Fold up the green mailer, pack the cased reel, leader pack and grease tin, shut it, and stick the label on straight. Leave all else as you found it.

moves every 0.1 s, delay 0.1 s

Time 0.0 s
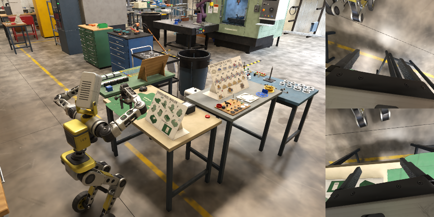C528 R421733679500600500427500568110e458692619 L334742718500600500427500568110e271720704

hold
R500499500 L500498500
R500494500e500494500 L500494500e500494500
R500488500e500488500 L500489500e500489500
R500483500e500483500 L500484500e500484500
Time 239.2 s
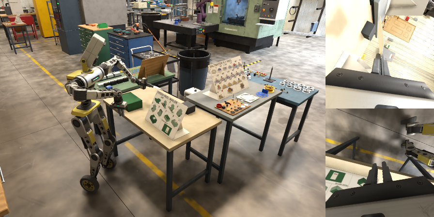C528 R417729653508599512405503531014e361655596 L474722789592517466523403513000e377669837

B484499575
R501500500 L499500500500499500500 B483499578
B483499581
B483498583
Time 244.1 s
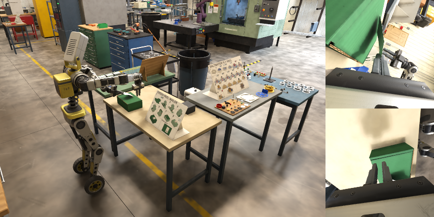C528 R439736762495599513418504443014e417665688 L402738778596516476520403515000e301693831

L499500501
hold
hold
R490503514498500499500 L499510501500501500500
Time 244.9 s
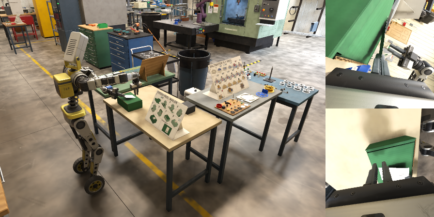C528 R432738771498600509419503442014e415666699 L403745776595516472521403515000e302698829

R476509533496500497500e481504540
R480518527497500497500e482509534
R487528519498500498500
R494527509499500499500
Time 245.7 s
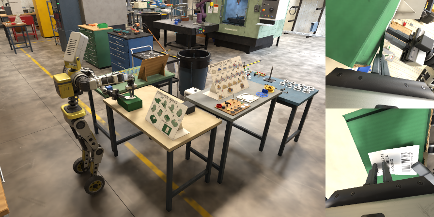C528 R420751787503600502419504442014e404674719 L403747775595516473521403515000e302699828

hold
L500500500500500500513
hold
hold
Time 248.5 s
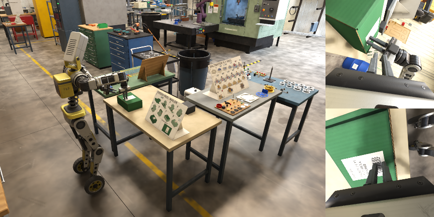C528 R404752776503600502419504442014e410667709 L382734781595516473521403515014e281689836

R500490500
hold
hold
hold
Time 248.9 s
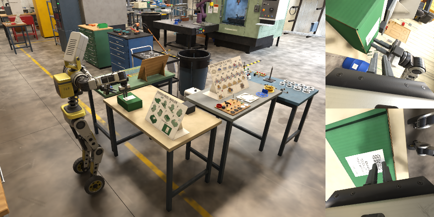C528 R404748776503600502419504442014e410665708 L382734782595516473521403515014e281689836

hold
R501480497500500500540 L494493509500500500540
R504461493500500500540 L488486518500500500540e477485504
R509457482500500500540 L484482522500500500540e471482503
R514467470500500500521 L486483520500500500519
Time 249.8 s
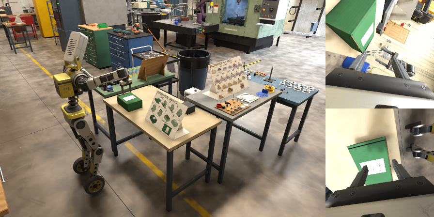C528 R412727760503600503419504442070e415652690 L375727791595516473521403515070e268682836

R520477461
R518479463
R511487477
R504495492
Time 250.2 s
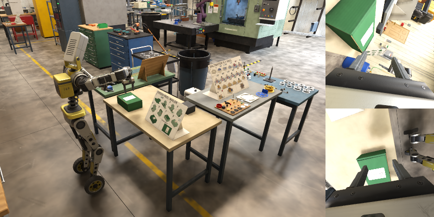C528 R421717744503600503419504442070e416649672 L375727791595516473521403515070e268682836

hold
R500500501499500500500
hold
hold
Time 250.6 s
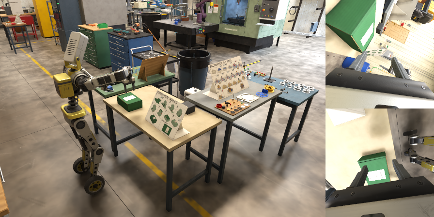C528 R422716742503600502419504442070e416649670 L375727791595516473521403515070e268682836

hold
hold
hold
hold
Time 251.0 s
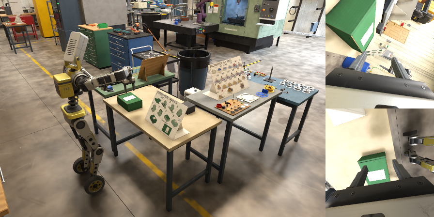C528 R422716742503600502419503442070e416649670 L375727791595516473521403515070e268682836

hold
hold
hold
hold
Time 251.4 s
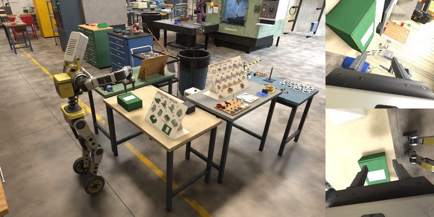C528 R422716742503600502419503442070e416649670 L375727791595516473521403515070e268682836

done
